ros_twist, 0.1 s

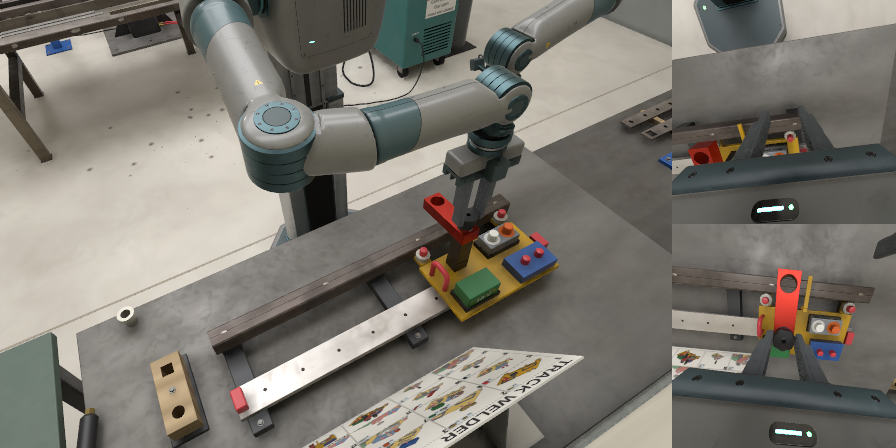R 570 26 217, 3 -1 -100, 9 100 -1, 37. L 424 201 177, -1 0 -100, 4 100 0, 50. Base. Camera 926 -448 835, -58 30 -76, 51 86 -5

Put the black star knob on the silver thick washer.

right_twist: {linear: {x: 0.003, y: 0.001, z: -0.025}, angular: {x: 0.00, y: 0.00, z: 0.00}}
right_gripper: {position: 0.027}
left_twist: {linear: {x: 0.000, y: 0.000, z: 0.000}, angular: {x: 0.00, y: 0.00, z: 0.00}}
left_gripper: {position: 0.050}
cmd_vel: {linear: {x: 0.000, y: 0.000}, angular: {z: 0.00}}
